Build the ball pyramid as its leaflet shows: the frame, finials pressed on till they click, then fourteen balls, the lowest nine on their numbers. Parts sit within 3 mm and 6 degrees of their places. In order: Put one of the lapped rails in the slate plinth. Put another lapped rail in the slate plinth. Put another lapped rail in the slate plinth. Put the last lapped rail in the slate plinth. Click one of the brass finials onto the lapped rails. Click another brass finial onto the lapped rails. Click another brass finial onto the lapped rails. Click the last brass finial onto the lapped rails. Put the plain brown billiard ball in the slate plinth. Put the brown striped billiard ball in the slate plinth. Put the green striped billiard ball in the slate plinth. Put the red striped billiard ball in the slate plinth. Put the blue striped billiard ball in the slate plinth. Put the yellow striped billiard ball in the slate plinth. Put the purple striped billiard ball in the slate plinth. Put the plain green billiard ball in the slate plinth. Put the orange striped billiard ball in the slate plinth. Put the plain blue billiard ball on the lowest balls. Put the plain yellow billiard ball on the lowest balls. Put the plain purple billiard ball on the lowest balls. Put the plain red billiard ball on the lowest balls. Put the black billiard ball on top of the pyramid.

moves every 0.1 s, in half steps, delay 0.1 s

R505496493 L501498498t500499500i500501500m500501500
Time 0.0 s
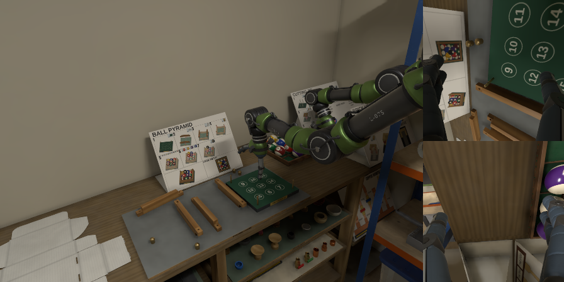C525 R623655543500600500451501587126t500425646i512574647m488574647e660569491 L531654510477588542543548423126t500575645i512426647m488426647e579593424

R497486503502494505500 L491492497502490501500t500491500i500509500m500509500
R486472520506484513500 L470482493506476502500t500488500i500512500m500512500
R473450545511468523500 L444468490512456502500t500489500i500511500m500511500
R461428565516454532500 L421456484518438504500t500489500i500511500m500511500
R454406577521442535500 L407446474520424503500t500489500i500511500m500511500
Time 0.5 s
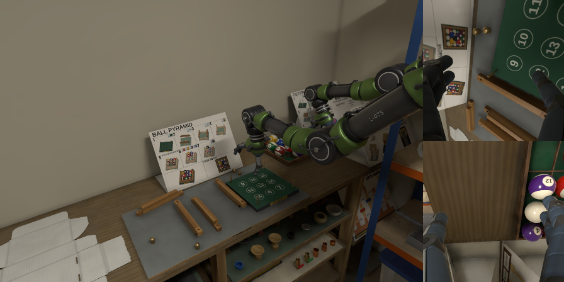C525 R620650549491600503441492581126t500425646i512574647m488574647e660567491 L524651509469586541555551434108t500563646i512438647m488438647e578593423

R453394581523434536500 L402444464522416499500t500489500i500511500m500511500
R460384579525428531500 L405442456522414498500t500493500i500504500m500504500
R468378574524424526500 L411444452521414495500t500493500i500505500m500505500
R477374568527422520500 L419444447522414491500t500498500
R485372563527420514500 L427446443521414489500t500497500i500504500m500504500
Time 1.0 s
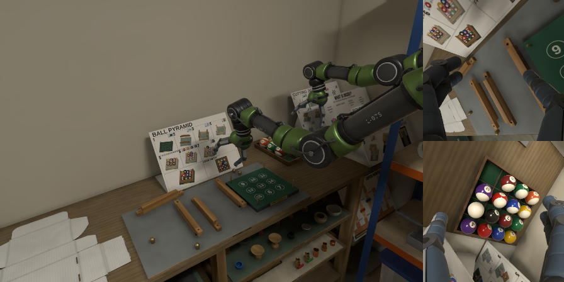C525 R609626567464593507414464537126t500425646i512574647m488574647e660560496 L503639500447581526581557488083t500550646i512450647m488450647e571592420

R497370559527420508500 L435448440523416485500t500492500i500506500m500506500
R508370554527420502500 L442450438523416483500t500482498i500513499m500513499
R518372549527422495500 L448452438524418481500t500496500i500504500m500504500
R526374546527424491500 L458454442523422479500t500506500i500497500m500497500
R530392539524434487500 L469460450520434480500
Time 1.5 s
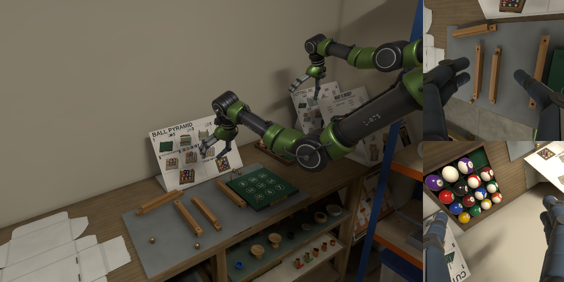C525 R608598581458591500412460474126t500425646i512574647m488574647e660549500 L489628487448585505575543551063t500539645i512459647m488459647e565592415

R529414530519450488500 L480468461514448484500
R522448517512470490500 L490480475510468489500
R513474505
hold
hold
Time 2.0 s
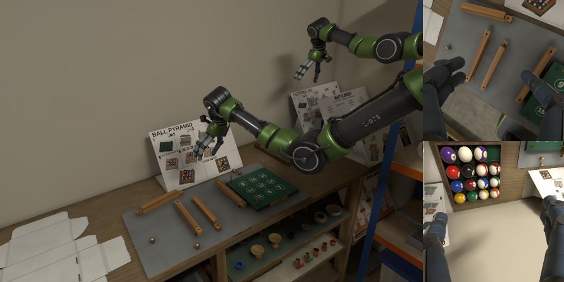C525 R613583586465594499422470445126t500425646i512574647m488574647e661541502 L485623480456590499560530575077t500548646i512453647m488453647e561591412

hold
hold
hold
R507496492 L503496497
R508496490 L504496495
hold
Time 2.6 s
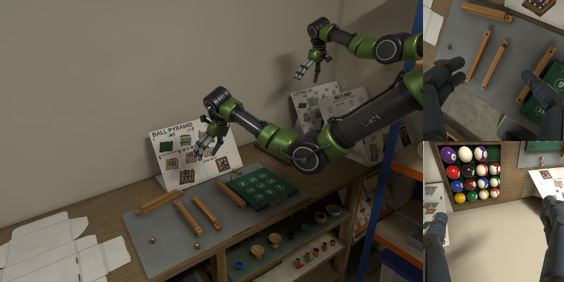C525 R613583586465594499422470445126t500425646i512574647m488574647e661542502 L485623480456590499560530574078t500548646i512453647m488453647e561591412

hold
hold
hold
B502502500
B509508500
B519517500
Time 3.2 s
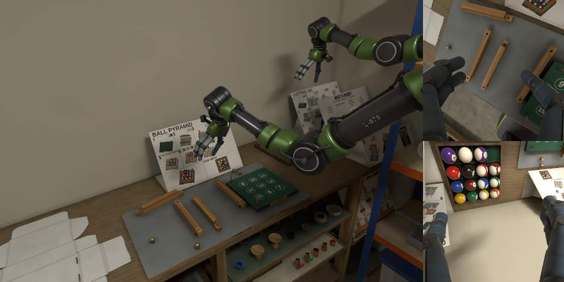C525 R613583586465594499422470445126t500425646i512574647m488574647e661544502 L485623480456590499560530574078t500548646i512453647m488453647e561592412

R494502498500498500500 B528526500
B535532500
B540536500
L496502499500498500500 B542538500
R506496496 B540537500
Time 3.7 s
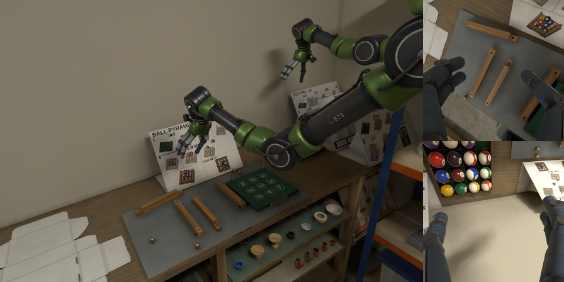C525 R593584592465594499422470445126t500425646i512574647m488574647e641543509 L465623487456590499560530574078t500548646i512453647m488453647e541591419

L508492495 B536533500
B530527500
B522520500
B512511500
hold
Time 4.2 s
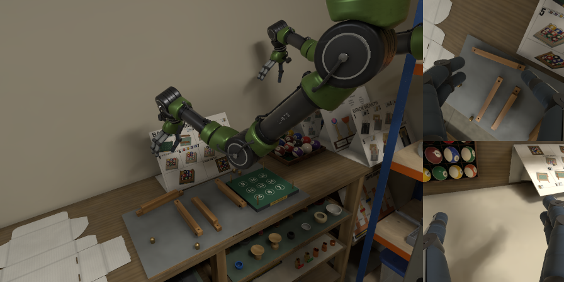C525 R570583600465594499422470445126t500425646i512574647m488574647e618545517 L442624494456590498559530575078t500548646i512453647m488453647e519592426

hold
hold
L503498499
hold
hold
